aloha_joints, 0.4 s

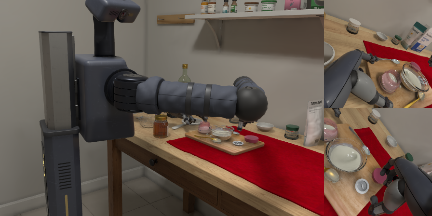R joints 88 43 -89 101 74 -54 25, 584 -109 853, 1 1 -100, 80 61 2, 34, tips 16 13 110, 15 81 110, 6 44 74, -10 40 66, -22 39 60. L joints 63 69 -89 118 -6 -13 154, 529 153 825, 19 -88 -43, -98 -22 0, 96, tips 15 12 123, 23 -104 125, 7 -106 126, -10 -40 66, -21 -39 60. Torso joints 556. Base. Camera -241 -1083 1230, 42 88 -23, 90 -43 2
[1.094, 1.210, -1.561, 2.055, -0.110, -0.234, 2.692, 1.00, 0.015, 0.012, 0.123, 0.023, -0.104, 0.125, 0.007, -0.106, 0.126, -0.010, -0.040, 0.066, -0.021, -0.039, 0.060, 1.539, 0.756, -1.558, 1.756, 1.289, -0.950, 0.433, 0.35, 0.016, 0.013, 0.110, 0.015, 0.081, 0.110, 0.006, 0.044, 0.074, -0.010, 0.040, 0.066, -0.022, 0.039, 0.060, 0.556, 0.000, 0.000, 0.000]

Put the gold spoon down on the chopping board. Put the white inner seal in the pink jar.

[0.988, 1.140, -1.458, 2.038, -0.037, -0.283, 2.578, 0.81, 0.015, -0.001, 0.124, 0.024, -0.093, 0.126, 0.007, -0.094, 0.126, -0.010, -0.041, 0.065, -0.021, -0.039, 0.060, 1.478, 0.734, -1.587, 1.760, 1.189, -0.898, 0.491, 0.35, 0.016, 0.013, 0.110, 0.015, 0.081, 0.110, 0.006, 0.044, 0.075, -0.010, 0.040, 0.066, -0.021, 0.039, 0.060, 0.556, 0.000, 0.000, 0.000]
